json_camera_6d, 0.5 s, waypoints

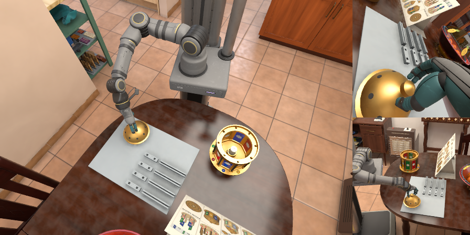R -206 39 934, 2 49 87, 33 82 -47, 42, tips 13 12 104, 17 66 105, 4 67 105. Base. Camera 918, -2 -49 -87
{"arm": {"position": [-0.206, 0.039, 0.934], "rotation": [0.945, -0.295, 0.142, 0.326, 0.818, -0.474], "gripper": 0.042, "thumb": [0.013, 0.012, 0.104], "index": [0.017, 0.066, 0.105], "middle": [0.004, 0.067, 0.105]}, "base": [0.000, 0.000, 0.000]}

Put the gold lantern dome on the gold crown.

{"arm": {"position": [-0.205, 0.040, 0.935], "rotation": [0.942, -0.302, 0.146, 0.335, 0.815, -0.473], "gripper": 0.032, "thumb": [0.013, 0.017, 0.104], "index": [0.017, 0.061, 0.105], "middle": [0.004, 0.062, 0.105]}, "base": [0.000, 0.000, 0.000]}
